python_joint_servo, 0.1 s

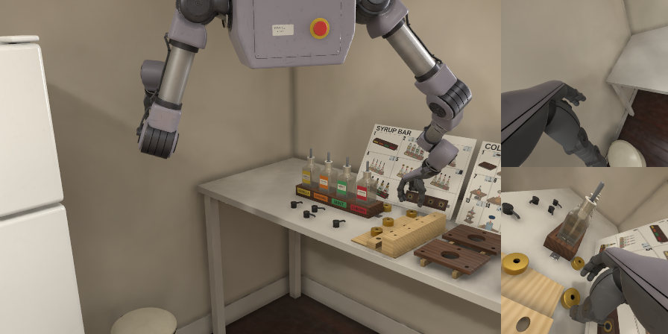R joints -17 40 70 89 -35 -70, 283 -512 61, 1 0 -100, 91 41 1, 56, tips 15 11 124, 24 82 126, 5 82 125, -11 40 66, -27 37 59. L joints -5 20 128 15 -84 13, 430 331 356, 0 0 -100, -100 0 0, 96, tips 15 12 123, 26 -105 124, 5 -106 125, -16 -106 122, -40 -102 103. Torso joints 692. Base. Camera -1242 318 703, 94 -16 -29, -18 -98 -4
right.servo_j([-0.303, 0.696, 1.218, 1.548, -0.606, -1.222])
right.gripper.move(0.056)
right.move_thumb(0.015, 0.011, 0.124)
right.move_index(0.024, 0.082, 0.126)
right.move_middle(0.005, 0.082, 0.125)
right.move_ring(-0.011, 0.040, 0.066)
right.move_little(-0.027, 0.037, 0.059)
left.servo_j([-0.092, 0.357, 2.240, 0.261, -1.473, 0.219])
left.gripper.move(0.096)
left.move_thumb(0.015, 0.012, 0.123)
left.move_index(0.026, -0.105, 0.124)
left.move_middle(0.005, -0.106, 0.125)
left.move_ring(-0.016, -0.106, 0.122)
left.move_little(-0.040, -0.102, 0.103)
torso.move(0.692)
base.move(0.000, 0.000, 0.000)

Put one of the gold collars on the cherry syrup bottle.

right.servo_j([-0.246, 0.671, 1.115, 1.592, -0.639, -1.328])
right.move_thumb(0.015, 0.012, 0.124)
right.move_ring(-0.011, 0.040, 0.065)
right.move_little(-0.027, 0.038, 0.058)
left.servo_j([-0.093, 0.357, 2.240, 0.263, -1.472, 0.220])
